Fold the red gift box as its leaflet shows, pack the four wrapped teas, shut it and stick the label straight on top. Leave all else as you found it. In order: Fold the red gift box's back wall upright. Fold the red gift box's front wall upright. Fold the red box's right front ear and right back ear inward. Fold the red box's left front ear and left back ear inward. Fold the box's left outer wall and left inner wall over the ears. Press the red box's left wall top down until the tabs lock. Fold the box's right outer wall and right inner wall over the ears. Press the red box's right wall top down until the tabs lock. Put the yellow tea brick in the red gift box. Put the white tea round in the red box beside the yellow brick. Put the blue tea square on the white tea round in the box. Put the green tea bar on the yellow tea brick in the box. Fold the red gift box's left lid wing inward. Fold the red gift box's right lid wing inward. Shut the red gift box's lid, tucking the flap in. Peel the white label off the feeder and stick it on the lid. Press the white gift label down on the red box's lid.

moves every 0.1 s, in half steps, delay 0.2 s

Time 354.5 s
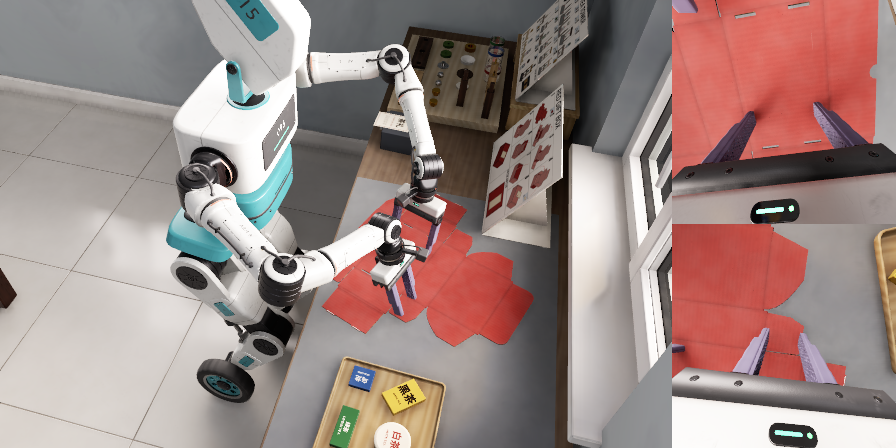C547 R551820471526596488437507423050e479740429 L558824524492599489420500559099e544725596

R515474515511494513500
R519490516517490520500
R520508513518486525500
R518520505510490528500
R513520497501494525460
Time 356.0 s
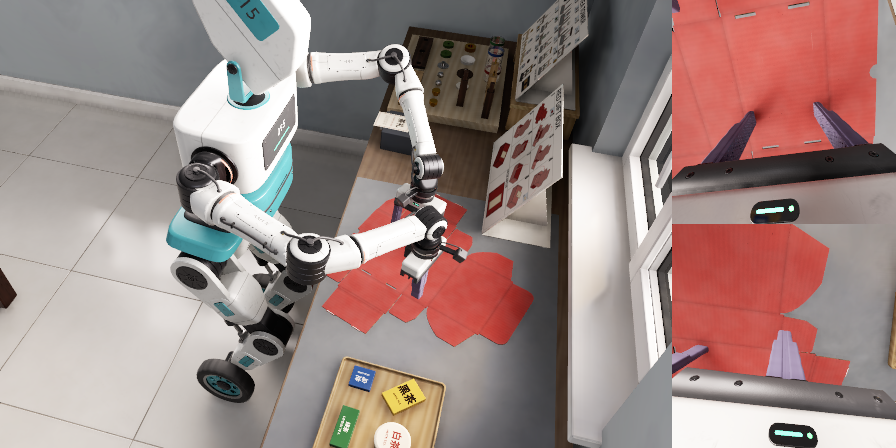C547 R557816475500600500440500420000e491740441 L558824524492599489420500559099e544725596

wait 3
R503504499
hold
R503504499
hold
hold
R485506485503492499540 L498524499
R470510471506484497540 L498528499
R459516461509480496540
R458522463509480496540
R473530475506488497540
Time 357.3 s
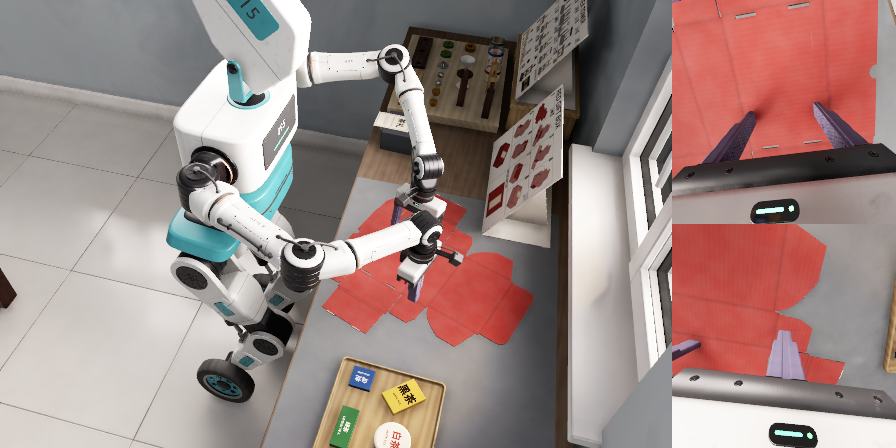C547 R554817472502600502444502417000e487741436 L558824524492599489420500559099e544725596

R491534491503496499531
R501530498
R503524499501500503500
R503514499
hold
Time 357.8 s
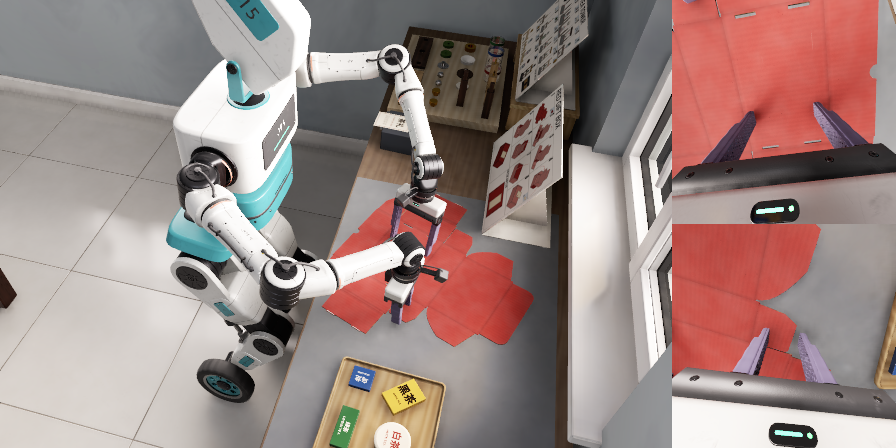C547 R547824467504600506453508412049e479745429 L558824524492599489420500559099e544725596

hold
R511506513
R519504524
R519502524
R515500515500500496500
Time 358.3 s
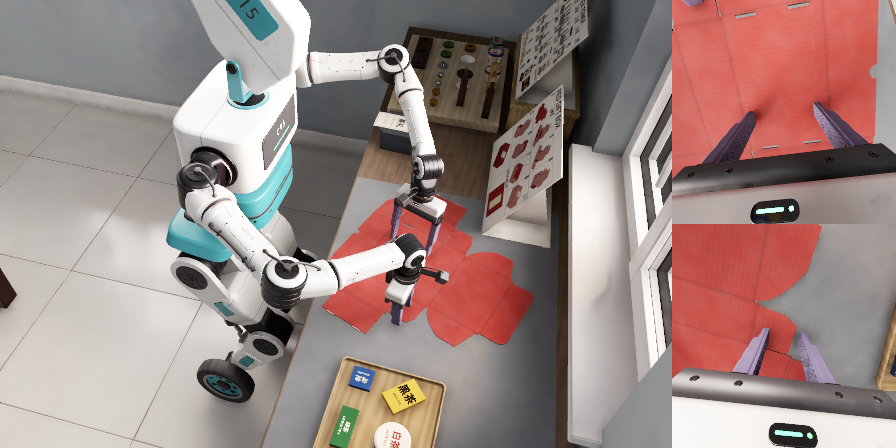C547 R548825468503600506453507412050e481745431 L558824524492599490420500559099e544725596

R515496515496500482500
R514492516489500469500
R511490517486502466500e477486479
R513486518489506469500e485482485
R518480518496524482500e504488502
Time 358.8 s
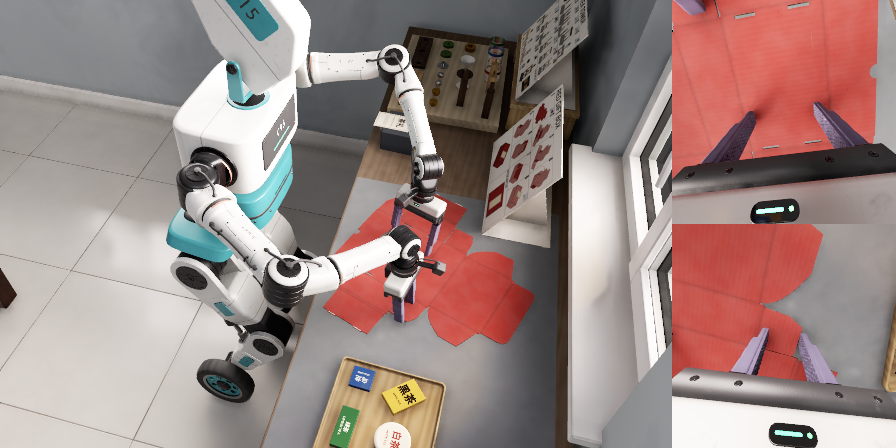C547 R550824469517599496451505413052e478743429 L558824524492599490419500559100e544725596

R524476519504538493500
R522476523506526497500
R521474529505508498507
R521474533510500503500
R522480536518494509500
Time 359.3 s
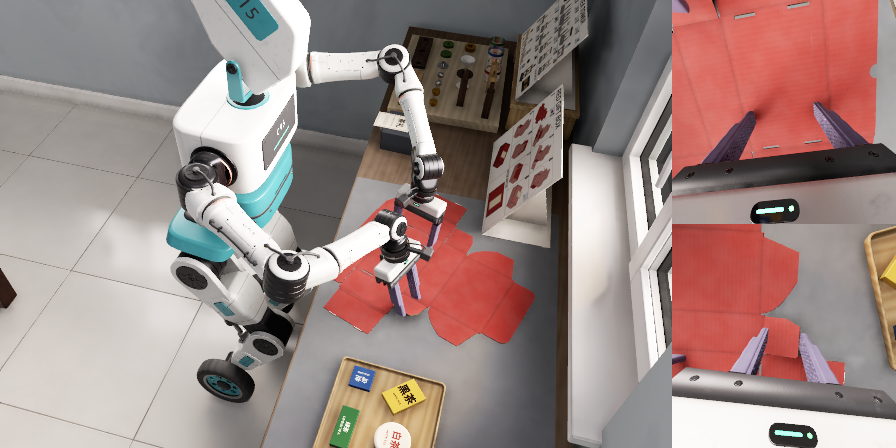C547 R552818469524596485435504424053e481740431 L558824524492599490419500559100e544725596

R523496530523488516500
R520508513521488524500
R518516505511490526500
R514520498501492525460
R508512497497496514460
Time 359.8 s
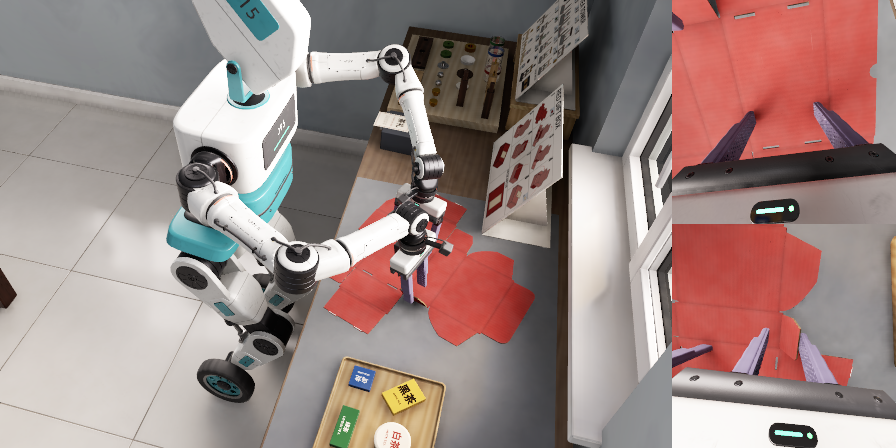C547 R556814475511599499439506421050e486740436 L558824524492599489419500559100e544725596

R504506497498500504460
hold
R503502499500500500462
hold
hold
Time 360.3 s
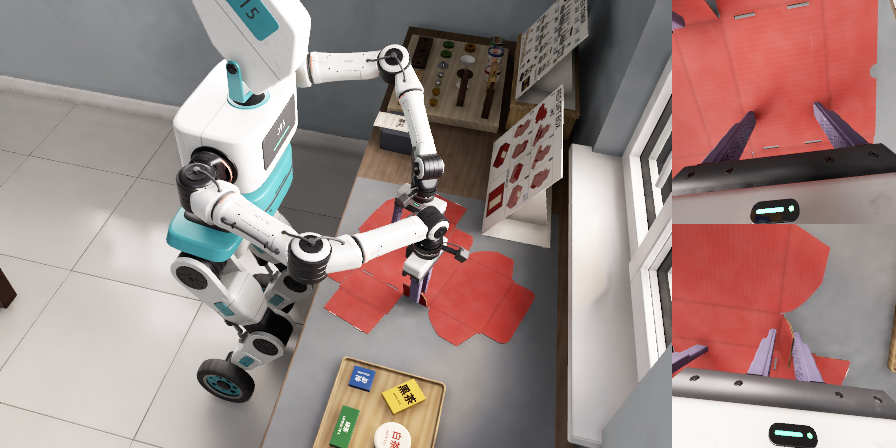C547 R558816475500600499441499419016e491741442 L558824524492599490419500559100e544725596

hold
hold
hold
L496500503499500502500
L495476504
R503504495499498502500 L497472501497496501500
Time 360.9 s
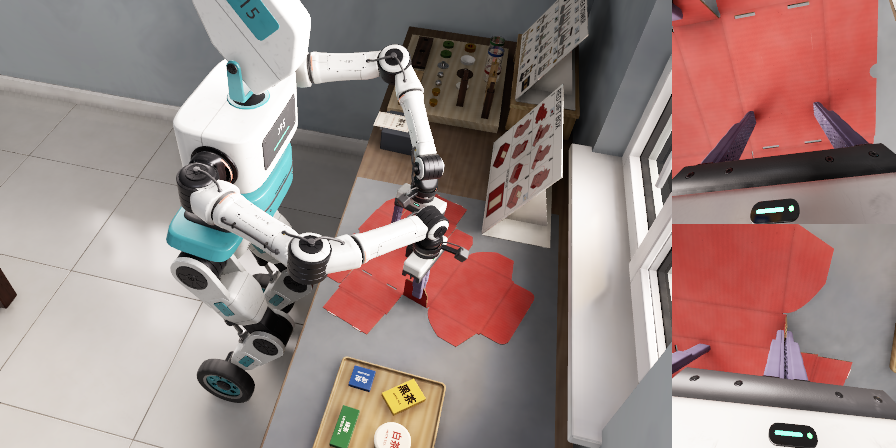C547 R558816476501600500441500419002e491741442 L558824524492599489419500559100e544725596

R506504497499494502500 L496486498498494499500
R513504497500488500500 L493498496500490500500
R515504497500484500500 L489500494500484500500
R520504497500482500500 L488500494500480500500
R521504498500478500500 L485502494500478500500
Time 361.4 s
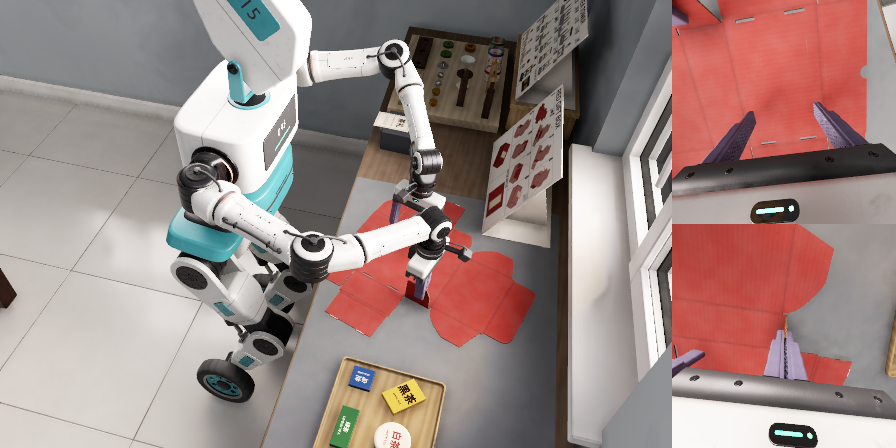C547 R560816475500600500445500416002e492741443 L556820524492599488416500555100e543722598

R521504499500478500500 L485502494500480500500
R516504499500482500500 L488500494500484500500
R512504499500488500500 L492500494500488500500
R507504499500492500500 L493502496499492502500
R504504500 L496502498499496502500
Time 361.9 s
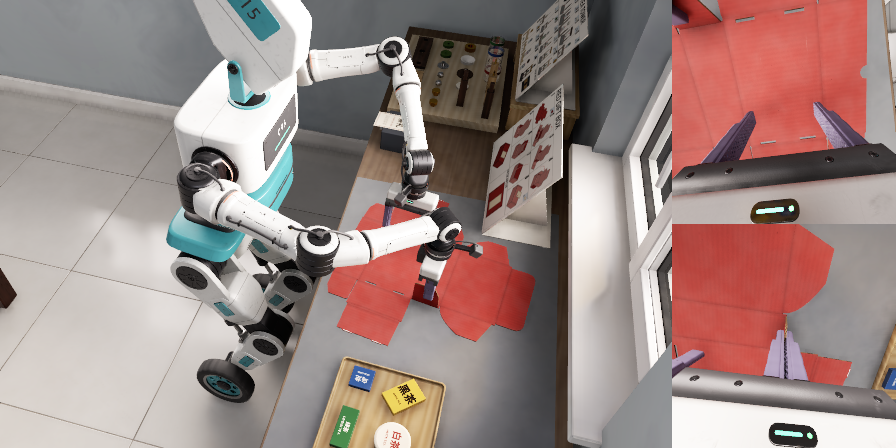C547 R565816474500600500463500407002e495741448 L553820522495599487407500537100e543720596

L500500500500498500500
hold
hold
hold
hold
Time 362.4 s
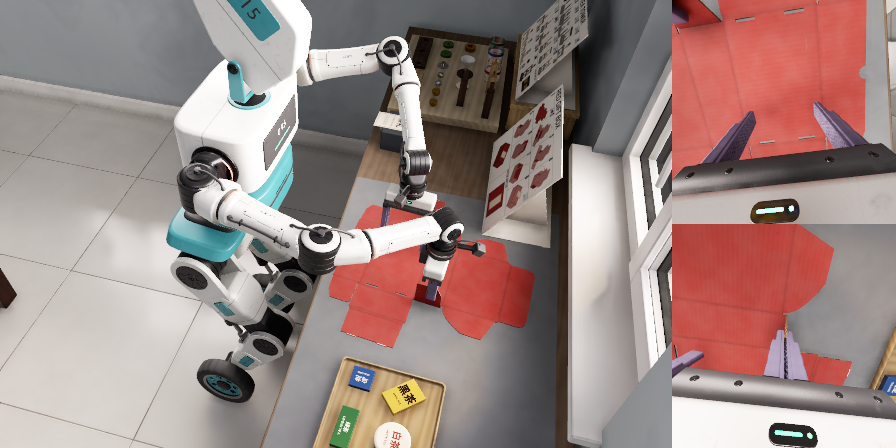C547 R566816474500600500465500406002e496741449 L552820522495599487406500535100e543719597

hold
L502502501
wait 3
R495498502494498486500 L510486523488500505460
R492492503488498471500 L524470549475500510500
R485490503483500460500 L539464563464500513500
R481490506482500452500 L552470565458502516500
R476492508480500447500 L562474568456502520500e473560621
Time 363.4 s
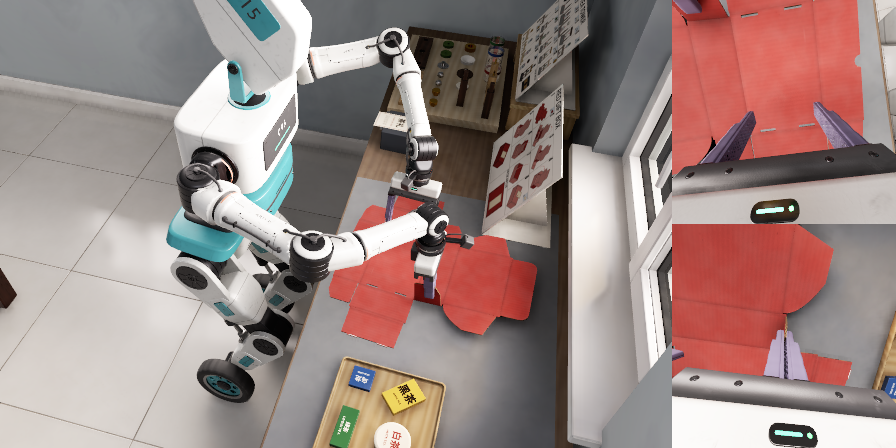C547 R565815475515599493465499406002e492740443 L556816529491596474406500535100e543720608

R470494509478500442500 L571476572453500521500
R469498511478498442500 L581474565447496520500
R471502512478498446500 L587478554445494519500
R477506510484500458500 L572490522454492515500
R486508511491498473500e506524510 L546504481469490509500
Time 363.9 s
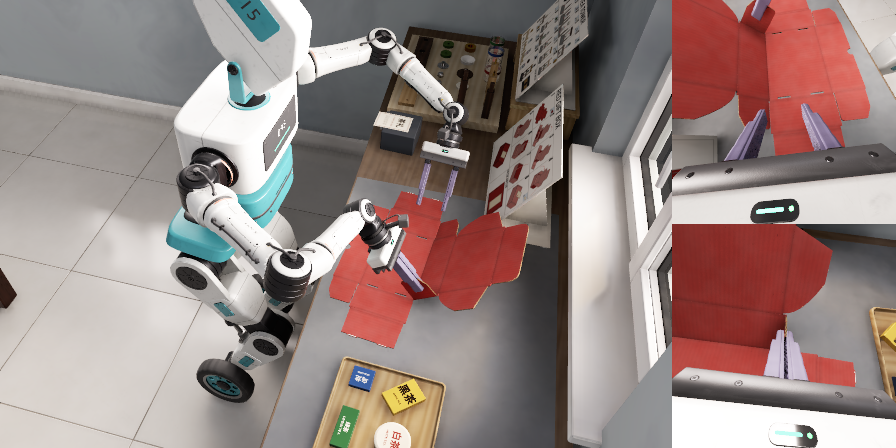C547 R558811477564573475465499406002e481740431 L575808548476571434406499533060e537737638

R489512517497498485500e537460533 L529512457478490507500
R490510506497498487500e557410556 L519518449484490505500
R493510496498500495500e534434535 L500532439
Re511478514 L481540427497498501500
L473544421
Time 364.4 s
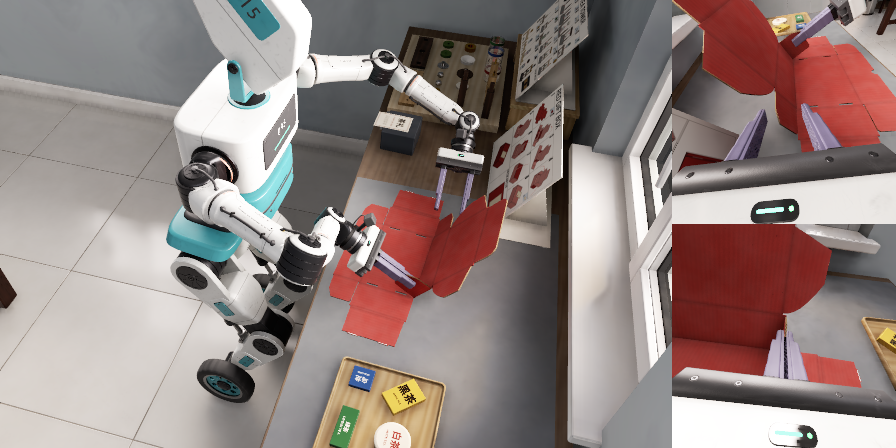C547 R555811480580552471466500406002e487736437 L585810541478550417403500526060e538751632

L477542427
L481536441
R498508495499502502528 L488524458
L495512479
hold
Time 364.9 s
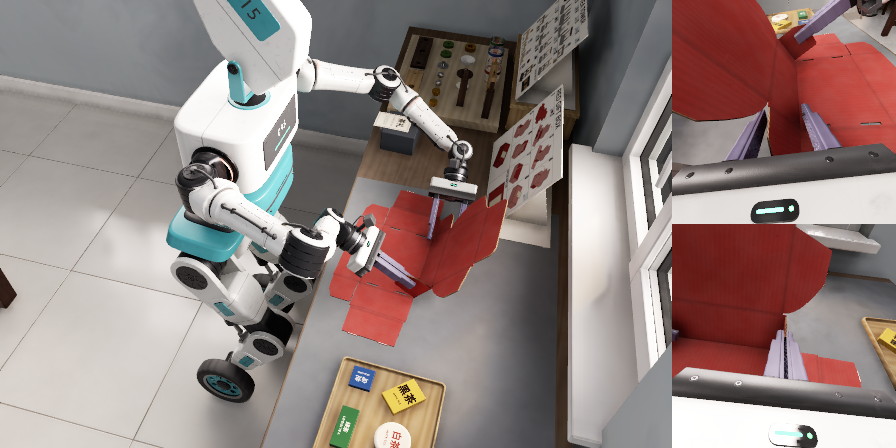C547 R555811479580552471466500406002e489732439 L579821522477550416403499526060e540759621

L500500500
R498508495
hold
R492492503 L498502499501502498490
R469472511 L499506497501506498490
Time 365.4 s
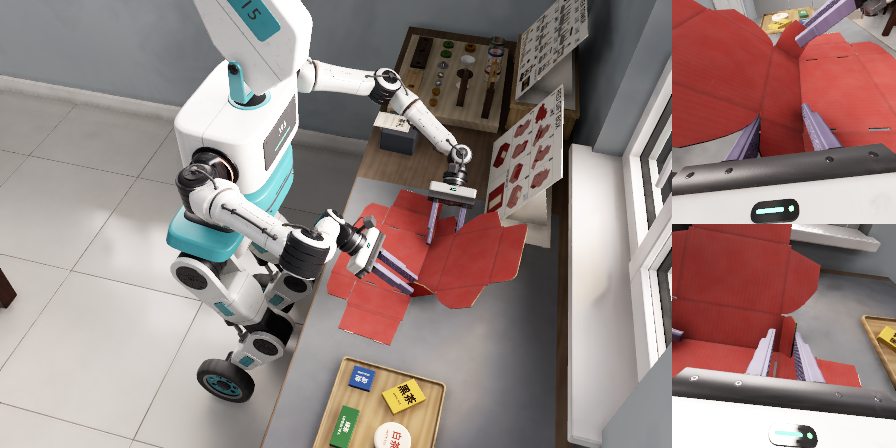C547 R555812479579553470465500406030e489733439 L579822521478550416403499525060e540759620

R447454524504504502540 L495508497500512500490
R437452539516518508540 L486508502500514500500
R438464556531534514540 L479514505502512496490
R447484567546550519540 L477514506502506496490
R453500577555560524540 L476514508504502497490
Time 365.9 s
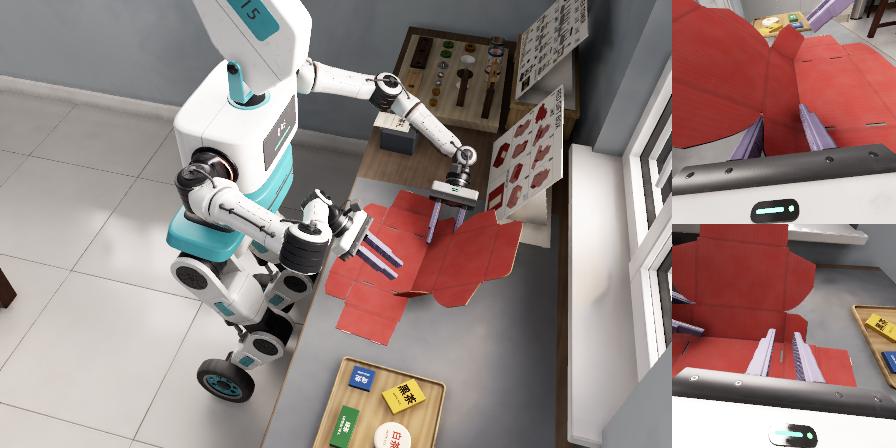C547 R541802487572561467453509412033e490730441 L577821520469548418406499534052e540760616

R457504584560564527525e527526539 L480514508504502497490e498500517
R458504586562564528500e520510531 L485514508504502497500e500490513
R460504587560564527500e512520520 L488514505509500496500e503482511
R465512590557566525500e512538520 L496516503513498493490
R480534595547572522500e519556541 L496516503510500494490
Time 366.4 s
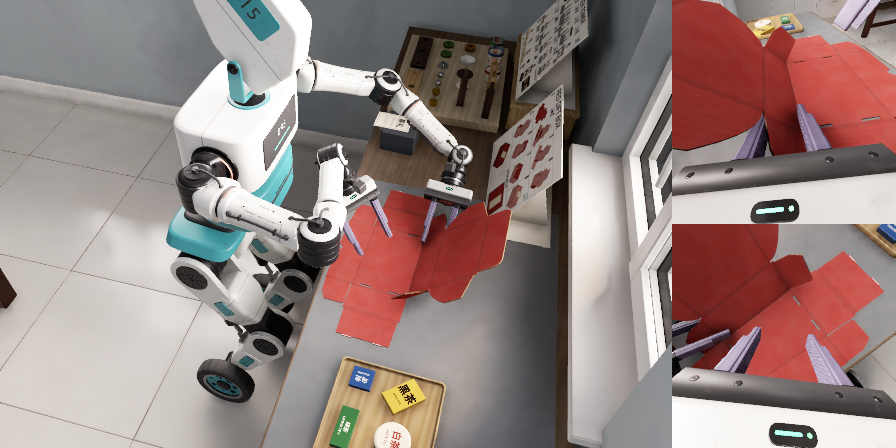C547 R529802510535591478409527467080e496736450 L573821522469550419406499535044e540758620

R495556601536576521500 L501516503505500494490
R504574601527580521500 L504516502503500495490
R509580588521572520500 L504518502502498496490
R508566554512542511500 L505518503504498497490
R505548521 L504516502505500496490
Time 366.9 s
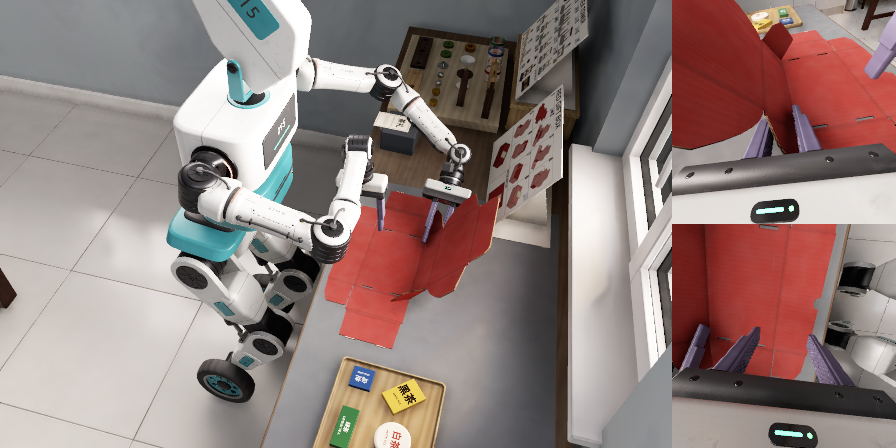C547 R526815534507600495407509536080e501750463 L572821522469552421407499536023e540756620

R504534505501502498500 L504514502504498493490
R504522500501500498500 L502514501503498495485
R503514499 L502512501
hold
hold
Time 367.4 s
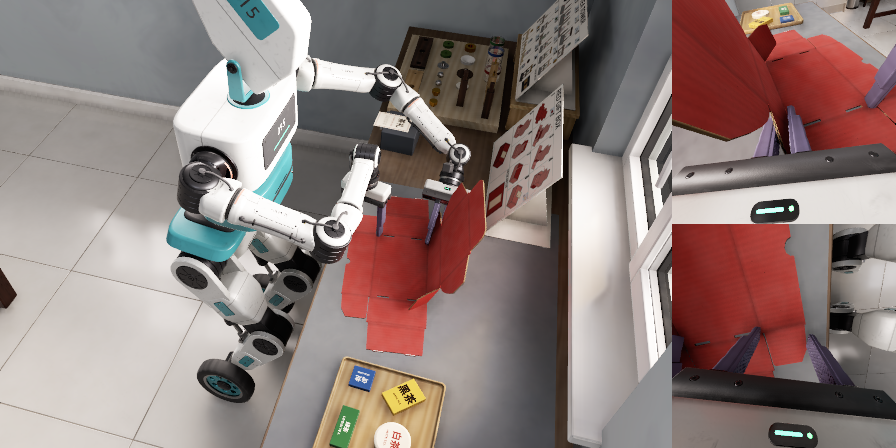C547 R527824539503600498412504548080e501757469 L572821522470554421406499535012e540756620

R500498500 L504506500
R498484499 L504502500
R498472499 L504498502
R501472498 L499496502
R501484498
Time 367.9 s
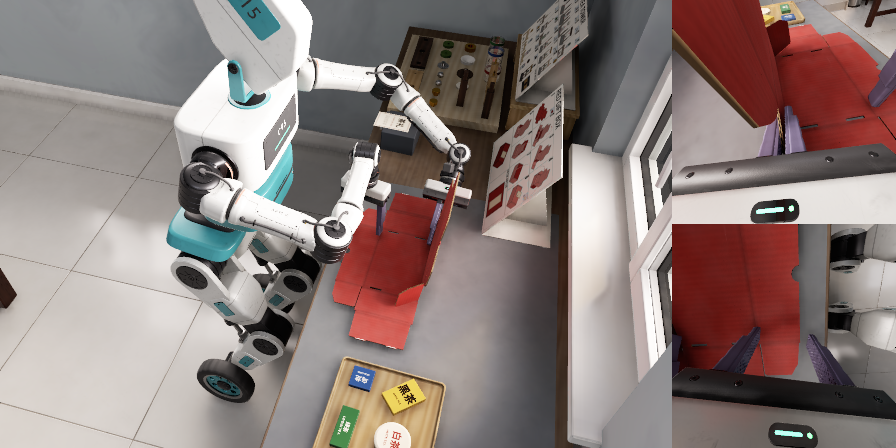C547 R526822539503600498412504548080e501757469 L572821522470555422406499535003e541755620

R500496500
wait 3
R500500500
hold
R499498502
hold
hold
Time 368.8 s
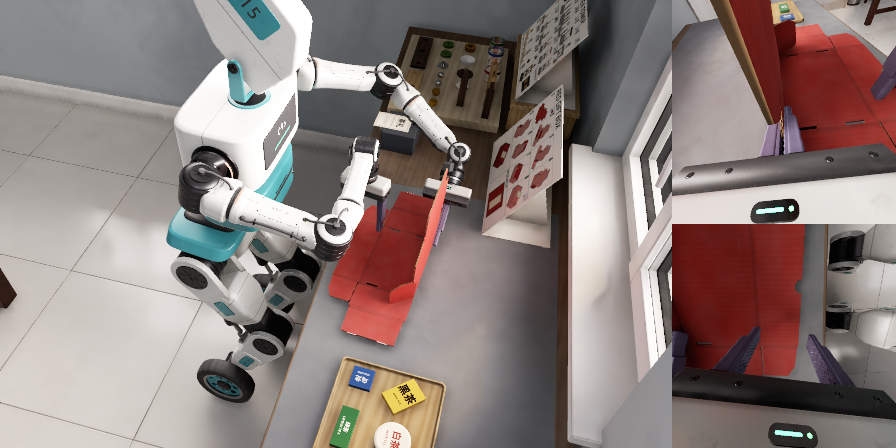C547 R526819539504600498412505548080e502755469 L572821522470555422406500535002e541755621

hold
R500508500 L500506500
R501516498 L500510500
R501522498 L500512500
R503526499 L500514500
R503524499
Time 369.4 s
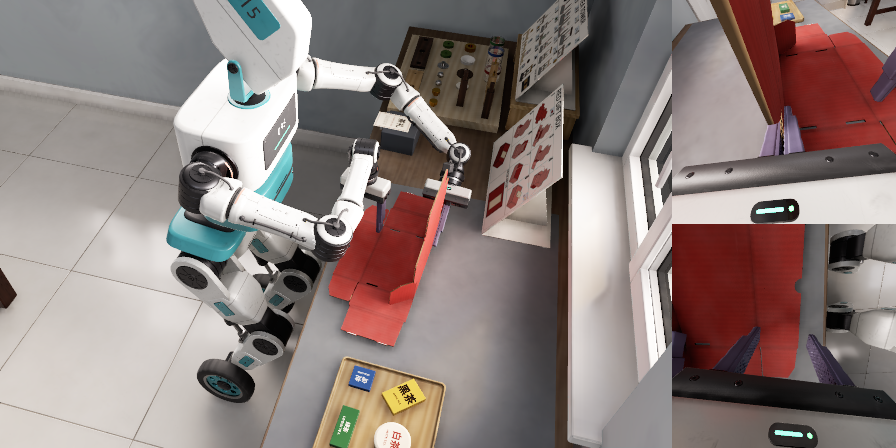C547 R526822539504600498412505548080e502756469 L572821522470555422406500535002e540755620

R503518499 L500514500500500500500
hold
hold
R503504495 L500514500503500499500
R510502489 L500514500505500498500
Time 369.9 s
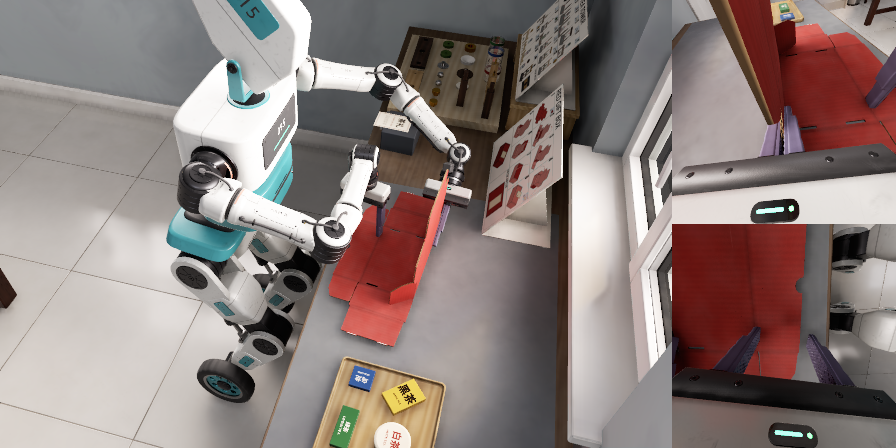C547 R526825539504600498412504548080e501757469 L572821522470555422406499535002e541755620

R524502483 L500512500504500497500
R536502483
R529500488
R523496490501500494500
R521494490514502487500
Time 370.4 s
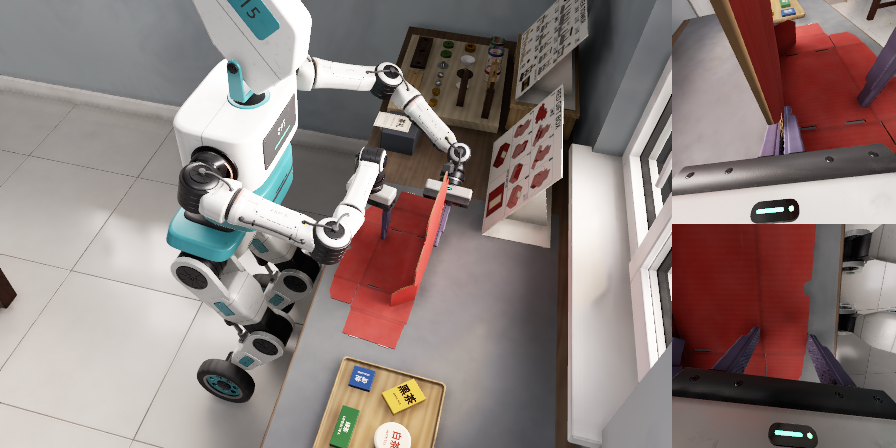C547 R530825537502600499412503547082e501757468 L573821522472557423406500535002e541754620

R518490491526502480500
R517486493532502478500
R519484494528496481500
R525478499515478488500
R520476508506460497500
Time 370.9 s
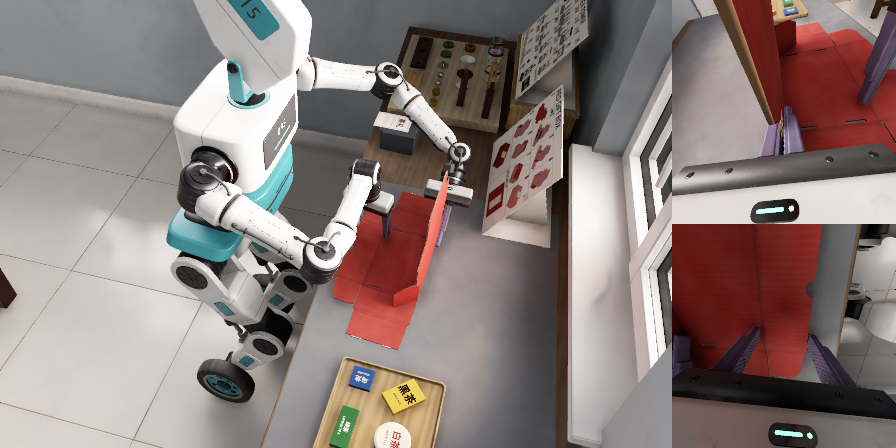C547 R532823537513597518411503546082e496759457 L574822521473557422406501534002e541754620

R520470506501470498500
R517468498
R520468492492502503500
R523470490485506503500
R525472486477510493500
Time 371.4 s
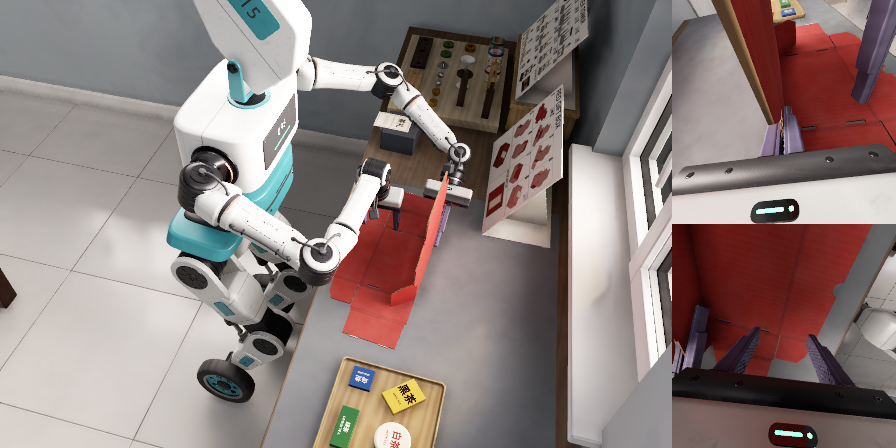C547 R538815536512597523404505528080e496755454 L573822522471557423406500535002e541754620

R526476475471512483500
R528484467467512476500
R529492461468512475500
R527502456476508481500
R528512449485502490500
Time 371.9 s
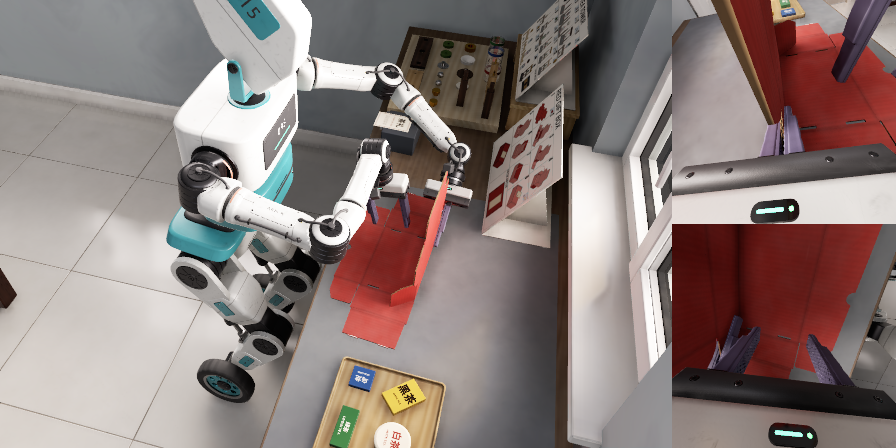C547 R545809530525597498409525534080e501746460 L573821522471557423406500535002e541754620

R529522448
R528526454
R517518471
R506508489
R501502498
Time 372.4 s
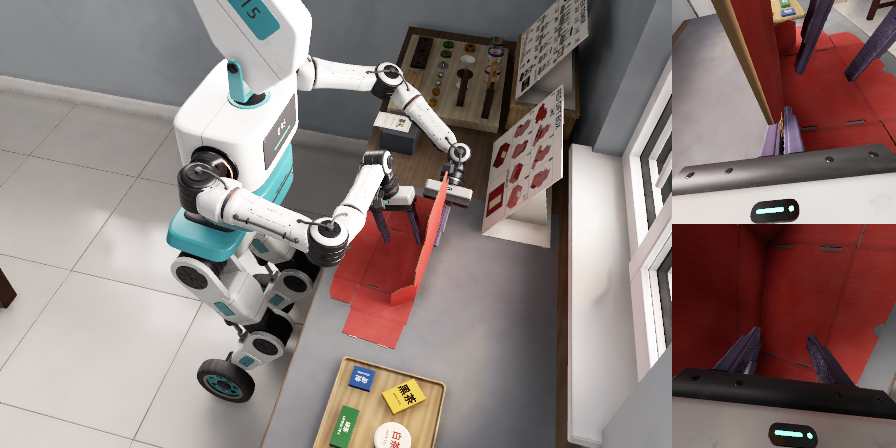C547 R552814517532594488412534533080e500745457 L573822522471557423406500535002e541754620

R497498501
R477478510
R453460521
R435458525500500504500
R428464521504502509540
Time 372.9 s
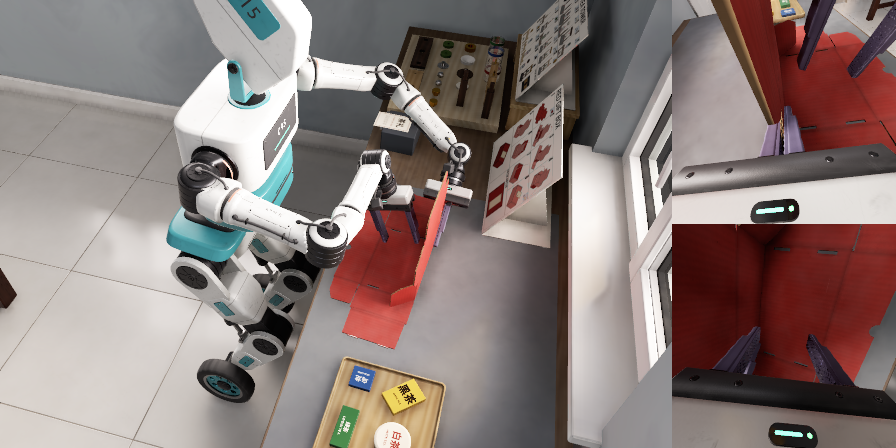C547 R549811518532594489412534533080e499745456 L573821522471557423406500535002e541754620

R438468484517504511540
R453470442528508510540
R464474434528508510540
R476480451520506508540
R488490476511504506525
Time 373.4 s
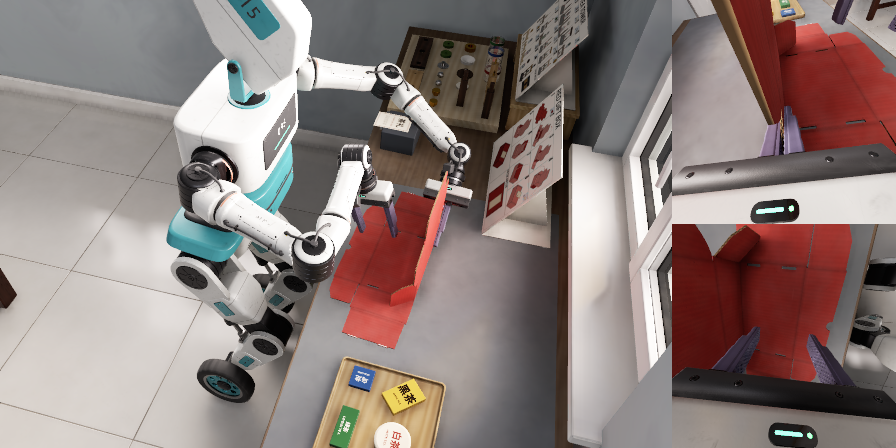C547 R532800512525597504411521541103e489743440 L573822522471557423406500535002e541754620

hold
hold
R502500501500500500500
hold
hold
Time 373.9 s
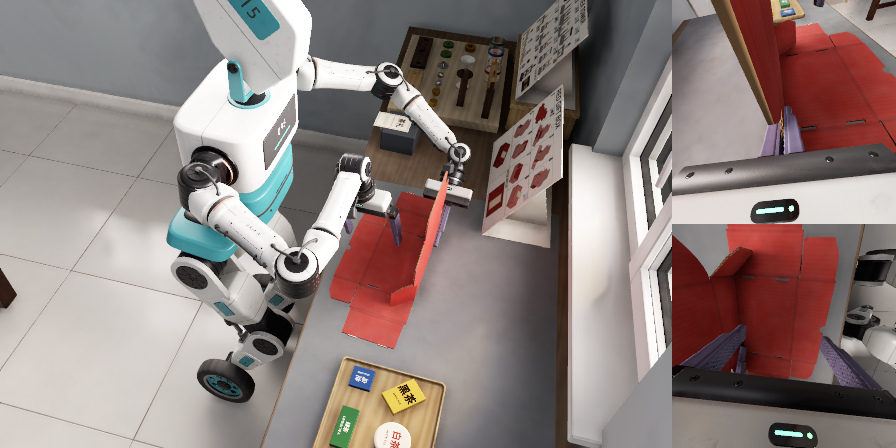C547 R530799509523597508412517544128e485743435 L573822522471557423406500535002e541754620

hold
R499512533496498503460
R497524571492496507460
R497532597486492509460 L499504502503500499500
R495536610485492508500 L501498503
R494546612486492509500 L502494501505500498500
R494556598489494508471 L502490501507500495500
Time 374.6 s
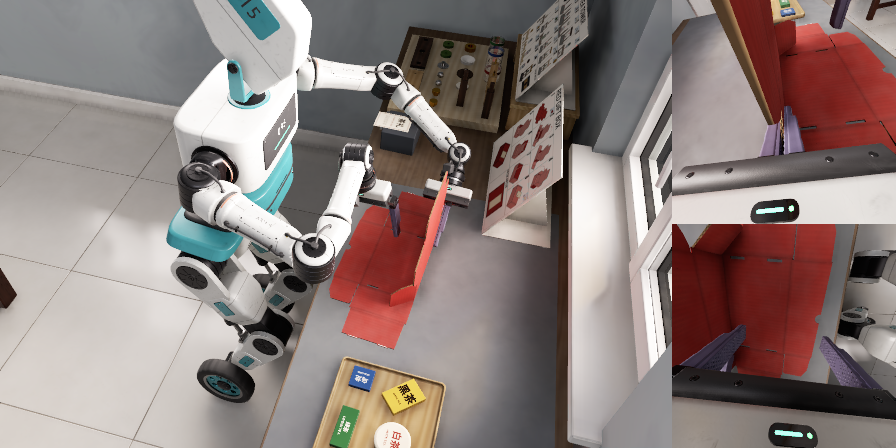C547 R530804525517599502409515539120e499745456 L573822522471557423406499535002e541754620

R495566558494496503500 L501494498506500497500
R497570519
R500554500
R501532498 L500502500
R500514500
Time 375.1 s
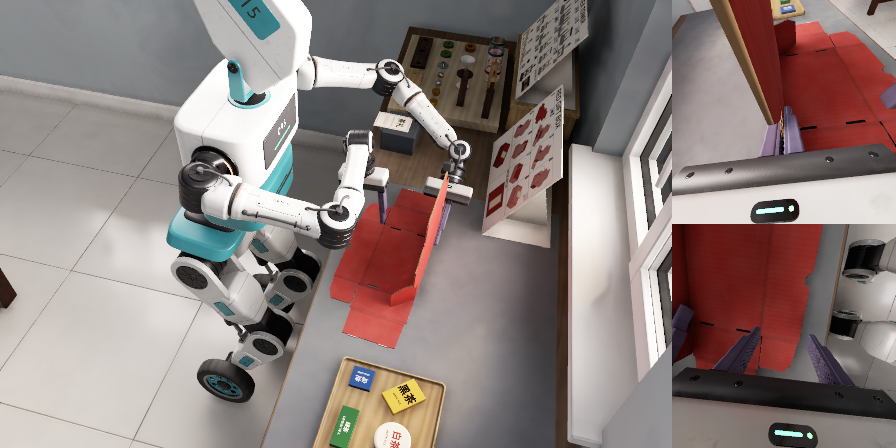C547 R528819543512599494407514534080e504750473 L573820522472560425406499535002e541752620

R501506498
hold
R500500500
R503500499
R517500493
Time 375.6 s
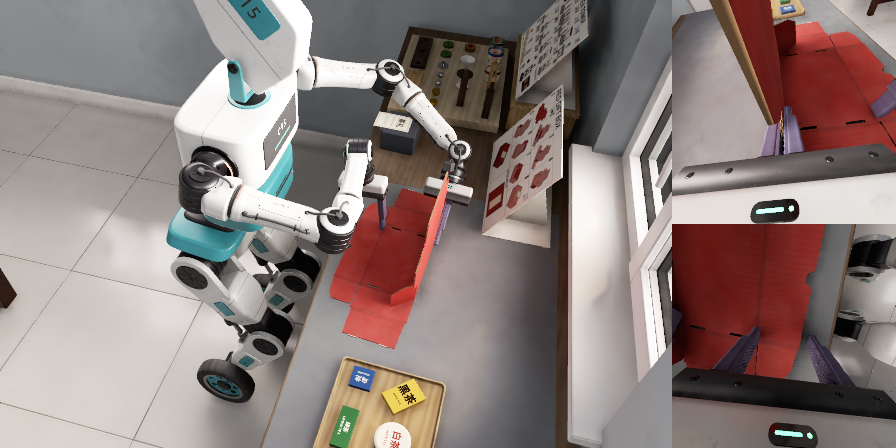C547 R529824542513599495407514534080e503752472 L573820522472560425406499535002e541752620

R531498487
R525490490
R516480495
R514474494 L493506501500502500500
R517472493 L493510501496502503500
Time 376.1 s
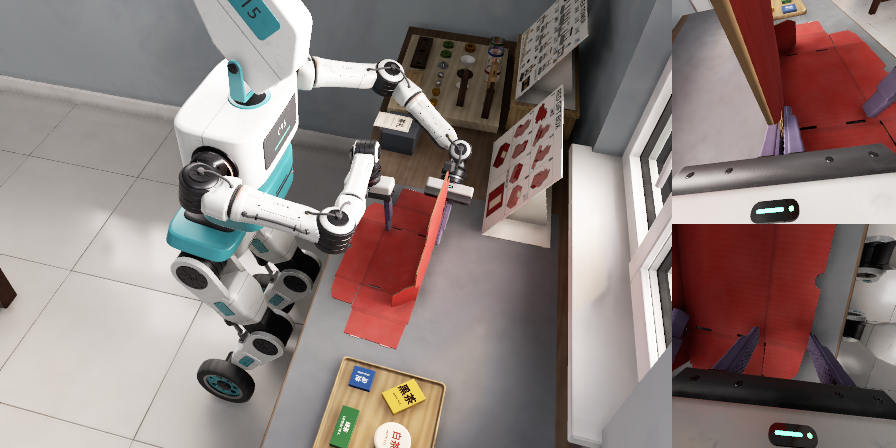C547 R533822541512599496407513534082e503752472 L574820522473560425406500534002e541752620

R522472491 L490514502
R526472489 L490516502499502502500
R531470487
R535472484
R535478480
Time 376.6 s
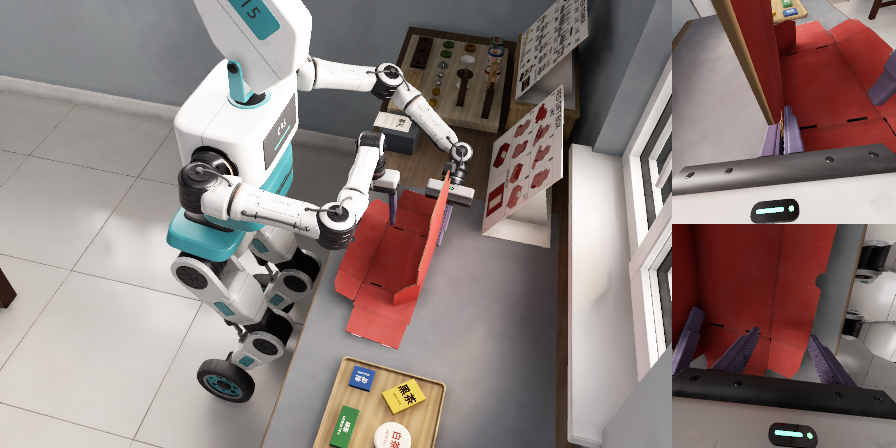C547 R535815540511599496407511534083e504748472 L575821522472557422406501534002e541754619

R532484478
R531488471497502492500
R529492465493502487500
R530494459490500477500
R533494454489500469500
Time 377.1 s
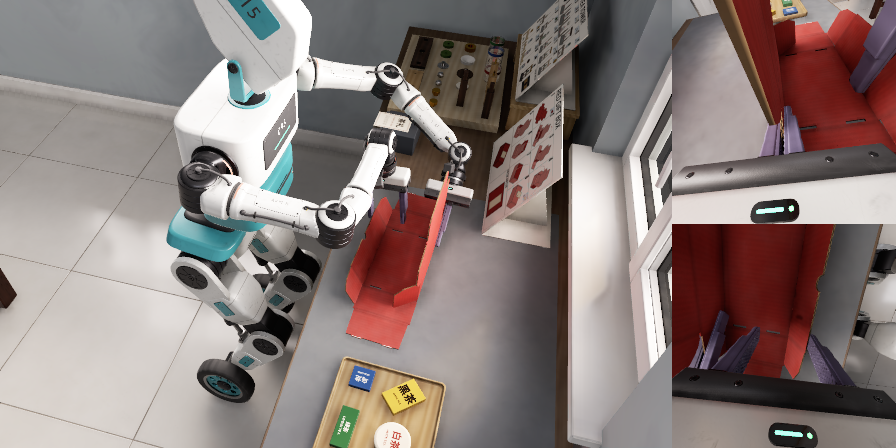C547 R542810535514599496407514534081e504744469 L574822522473557423406500534002e541754620

R531502449490500475500
R531512444494500486500
R534522443
R533528445
R522522462495502497500
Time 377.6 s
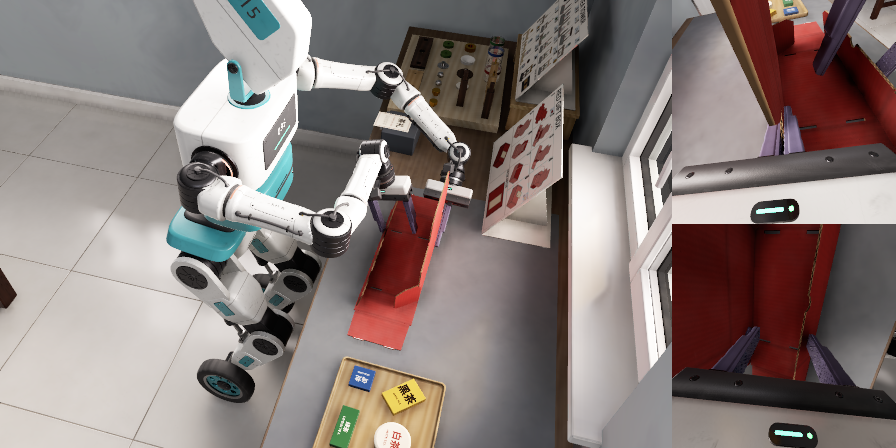C547 R550811522531595490411532533081e501743459 L574822521473557423406500533003e541754620

R510510480
R504506488
R500502491
R479484501
R457466514
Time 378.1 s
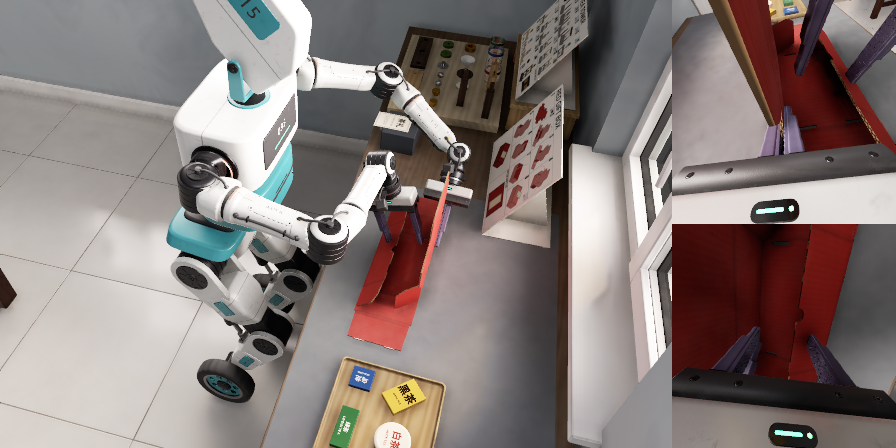C547 R553813518531595490411533533081e500744458 L574822521473558423406500533003e541754620

R436460523499500502500
R429464520503500506540
R437466483517504511540
R451468443528508510540
R463474436528508510540
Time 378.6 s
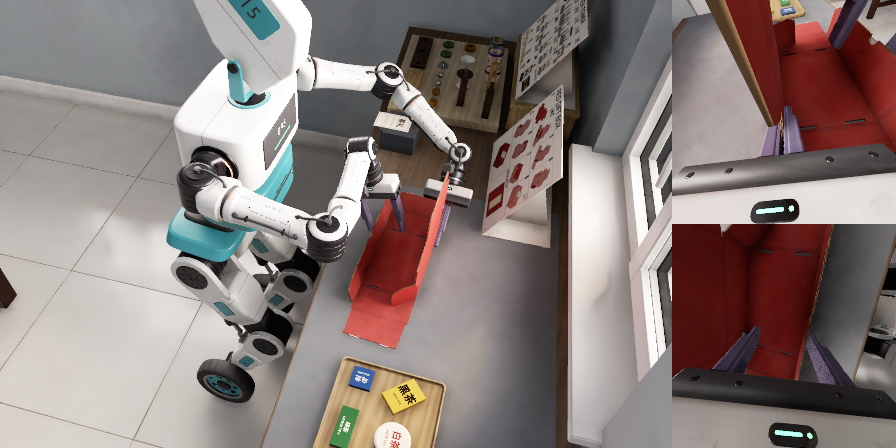C547 R538804522529595492411530534080e500740456 L573822522471558423406500535002e541754620

R473480452522506509540
R488488476512502504529
hold
R500500500499500502500
hold
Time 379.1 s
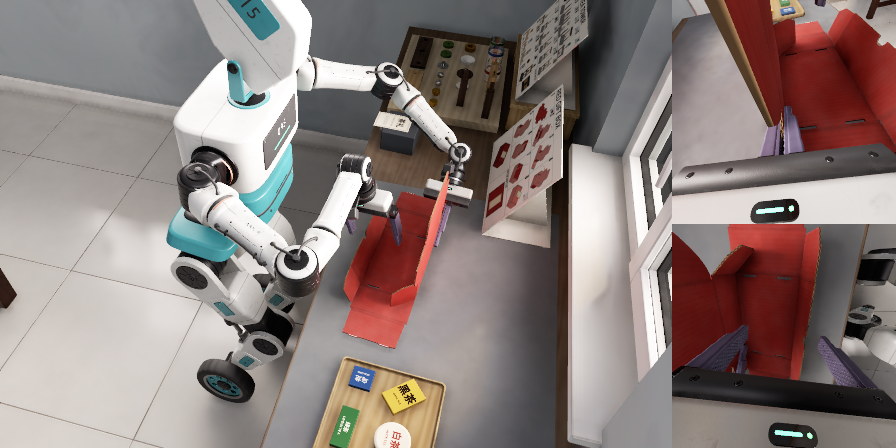C547 R531799509523597509411517543120e485742435 L573822522471558424406500535002e541754620

hold
hold
R491506473506502501500 L499512502
R485510443515504501500 L499516502503500499500
R479512419522506500500
R475514408524506501500
